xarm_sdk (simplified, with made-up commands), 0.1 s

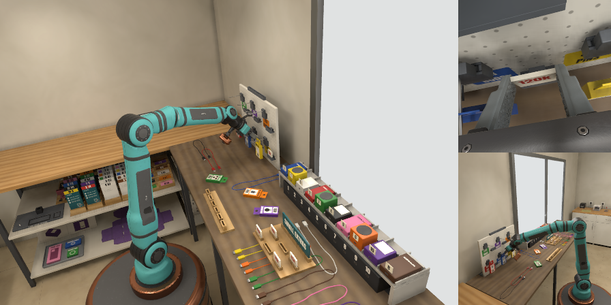R 769 265 925, 66 -2 -75, -3 -100 0, 45. Camera 97 -1264 1759, 28 83 -48, 92 -37 -11
arm.set_servo_cartesian([769.4, 264.7, 924.7, 179.7, -41.4, -1.5])
arm.set_gripper_position(349)

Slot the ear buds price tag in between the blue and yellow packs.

arm.set_servo_cartesian([775.1, 263.7, 917.3, 180.0, -40.8, -1.3])
arm.set_gripper_position(304)
